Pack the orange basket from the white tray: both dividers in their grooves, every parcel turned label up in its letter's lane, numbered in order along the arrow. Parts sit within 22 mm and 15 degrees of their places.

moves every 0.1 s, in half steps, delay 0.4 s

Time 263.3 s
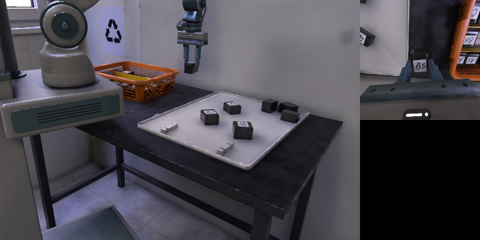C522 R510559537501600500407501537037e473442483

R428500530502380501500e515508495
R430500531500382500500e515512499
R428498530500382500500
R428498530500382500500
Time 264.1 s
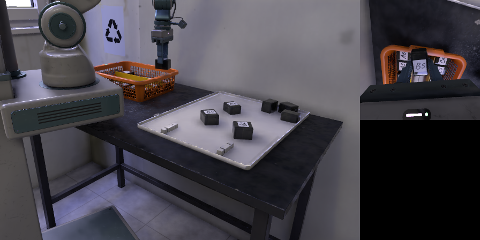C522 R481559549500600500475500403037e476443482

R443548523500408500500
R463568515500442500500
R483558507500472500500
R496528501
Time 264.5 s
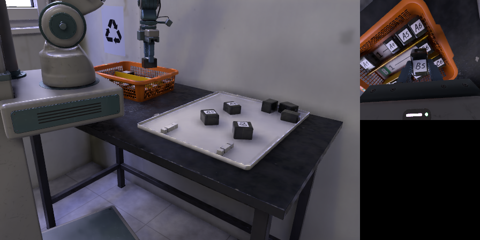C522 R466560555500600500555500417037e479448486

hold
hold
hold
hold
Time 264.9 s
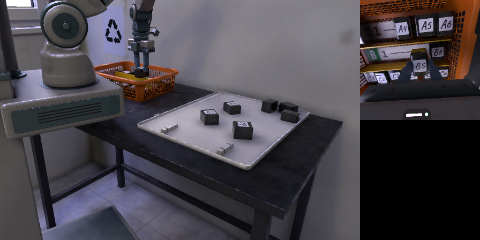C522 R460571558501600500583499444037e484456494

R497534501
R497566503e513540536
R497576503e514546539
R502558501
R512534491
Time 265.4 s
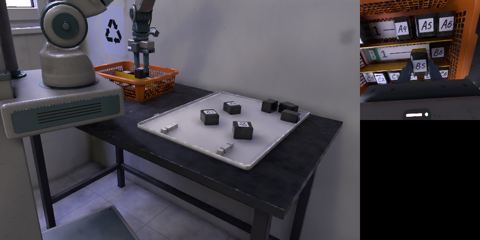C522 R460571558501600500582499443037e484457495

R520516486
R517504487
hold
hold
